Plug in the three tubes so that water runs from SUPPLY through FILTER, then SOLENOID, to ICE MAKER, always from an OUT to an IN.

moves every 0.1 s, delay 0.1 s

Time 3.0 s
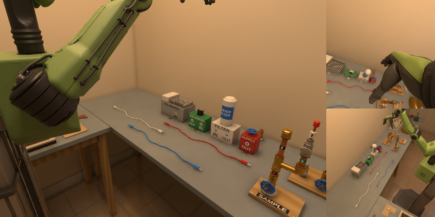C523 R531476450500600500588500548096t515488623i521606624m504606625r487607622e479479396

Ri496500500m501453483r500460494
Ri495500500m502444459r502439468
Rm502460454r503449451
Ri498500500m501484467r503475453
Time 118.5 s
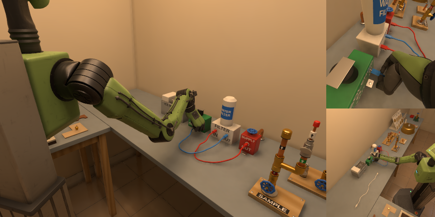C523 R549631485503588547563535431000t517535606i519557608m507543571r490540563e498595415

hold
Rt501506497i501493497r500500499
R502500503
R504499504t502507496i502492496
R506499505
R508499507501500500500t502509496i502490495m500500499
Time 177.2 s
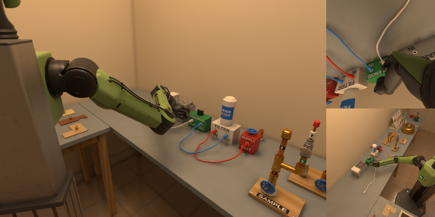C523 R540613492597515483495588546015t517526607i517568608m507544574r490540566e499587420

hold
hold
R500500500
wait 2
R497499502507504501500
R494497504513509503500
R492497506516511504500
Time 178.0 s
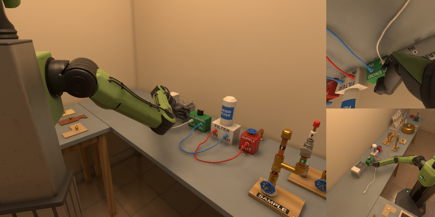C523 R539613492597516481495587549015t517526607i517568608m507544574r490540566e499587420

R489499507516510505500
R487501509516509505500
R486501510516509506500
R485501510516510506500
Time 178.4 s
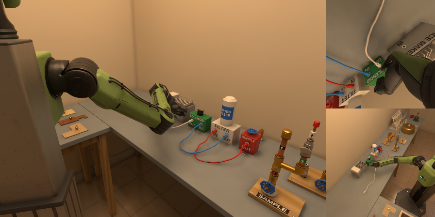C523 R535613494592528472499573569015t517526607i517568608m507544574r490540566e497587422

R485502510515510507500
R485503510515509507500
R484503511515509507500
R483503511515509508500
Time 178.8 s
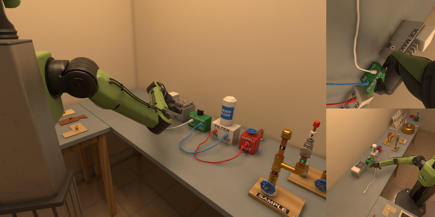C523 R528614499583545467504553585015t517526607i517568608m507544574r490540566e494589425

R483503511515510508500
R483504511515510508500
R483504512514509508500
R483504512514509508500
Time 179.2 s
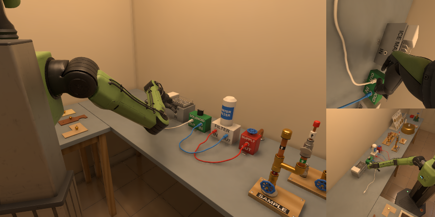C523 R520617504572561468512534593015t517526607i517568608m507544574r490540566e491591427

R483504511514510509500
R483505511514510509500
R483504511514510509500
R483505512513510510500
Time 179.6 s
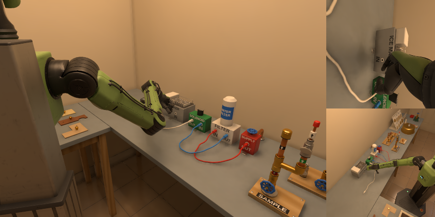C523 R513619509559576472523517596015t517526607i517568608m507544574r490540566e488593428

R482505512513510510500
R482505511513510510500
R483505511513510510500
R483505511513510510500
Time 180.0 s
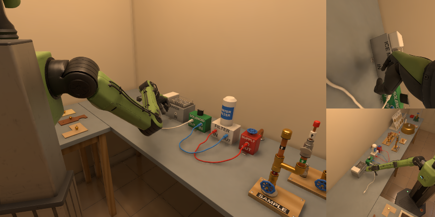C523 R505621514544588481535503593015t517526607i517568608m507544574r490540566e485595430

R483505511513510511500
R483506511512510511500
R484506510512510511500
R484506510512510511500
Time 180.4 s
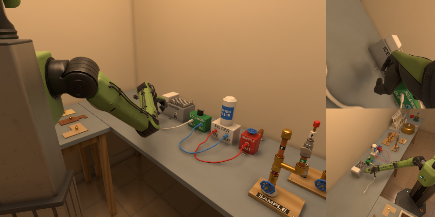C523 R497624519527596492549493587015t517526607i517568608m507544574r490540566e482597430

R484506510512510512500
R484506510511511512500
R485506510511511512500
R485506510511510512500
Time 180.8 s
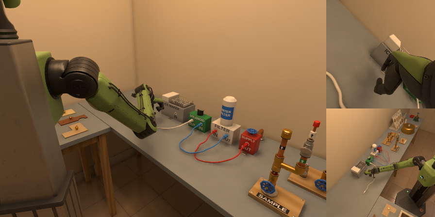C523 R490627524510599506564489576015t517526607i517568608m507544574r490540566e479599430

R486506508511510512500
R487506508511510512500
R488507507510511512500
R491507505510511512500
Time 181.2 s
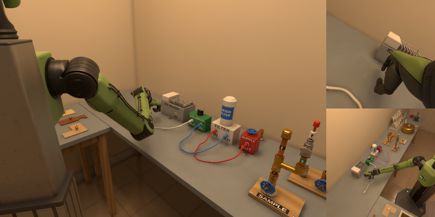C523 R484629528495598522576490564015t517526607i517568608m507544574r490540566e476601429

R494506504510510511500
R496504502506507507500
hold
hold
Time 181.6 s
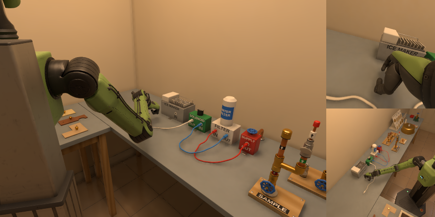C523 R481631530486593533584494553015t517526607i517568608m507544574r490540566e476602428

hold
hold
hold
R500499500
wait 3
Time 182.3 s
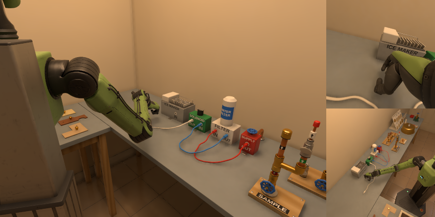C523 R481631530486593533584494553015t517526607i517568608m507544574r490540566e476602428

B500500505
B500500519
R499500501 B500500538
R498500501500500500500 B500500551
R498500501 B500500553
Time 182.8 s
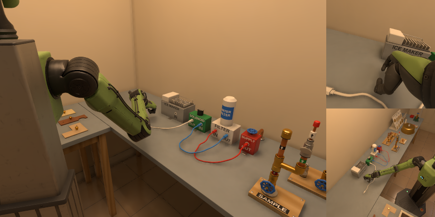C523 R469631536483593532580494559015t517526607i517568608m507544574r490540566e469602435

B500500542
B500500524
hold
R501500499
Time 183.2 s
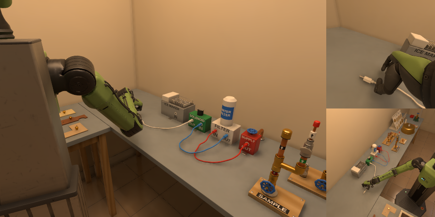C523 R451631542480593530574494567015t517526607i517568608m507544574r490540566e463602441

hold
R500500500
hold
hold
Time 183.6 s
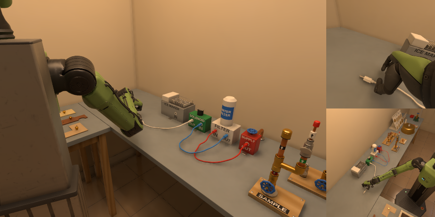C523 R452631542480593530574494567015t517526607i517568608m507544574r490540566e464602440

R499501501
R493506504500499502500
R486511508500499504500
R484517510500499505500
R486521510500498504500
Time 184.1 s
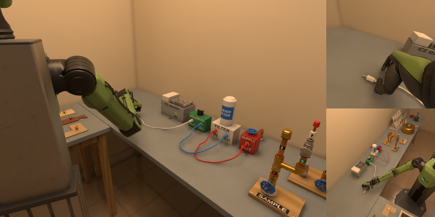C523 R449634544477593530574496568015t517526607i517568608m507544574r490540566e461603441

R491519506500498503500
R495514503
R499507500
R500503500
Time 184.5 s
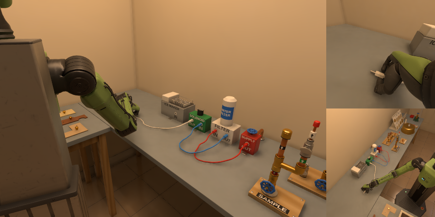C523 R445641547473592529572500569015t517526607i517568608m507544574r490540566e457604442

R500502500499500500500
hold
hold
Rt500503500i501496500
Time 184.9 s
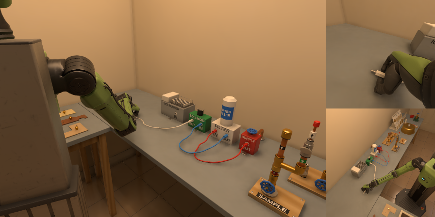C523 R444641547473592529572500569014t517526606i517568608m507544574r490540566e456603443

Ri501495500
Rt500504500
Ri500495500
Rt500503500i500495500
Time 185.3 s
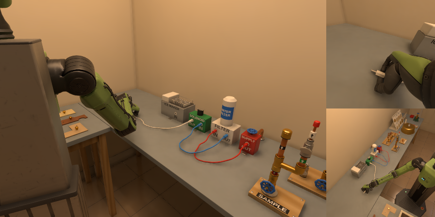C523 R444642547472592528572500569009t518529606i518563608m507544574r490540566e456603443

Rt500503500i500495500
Rt500503500i501495500
Rt500501499i501498499
Rt500507497i501493496m500500497r500501498
